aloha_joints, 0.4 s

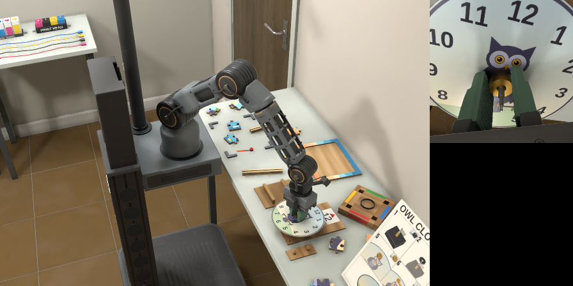R joints 54 44 96 0 39 104, 348 -390 63, 0 0 -100, 39 -92 0, 22. Torso joints 527. Base. Camera -225 -1431 1265, 22 76 -61, 95 -30 -3
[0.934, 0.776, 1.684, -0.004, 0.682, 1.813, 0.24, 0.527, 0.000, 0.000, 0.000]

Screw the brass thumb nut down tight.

[0.934, 0.776, 1.683, -0.004, 0.683, 1.961, 0.13, 0.527, 0.000, 0.000, 0.000]
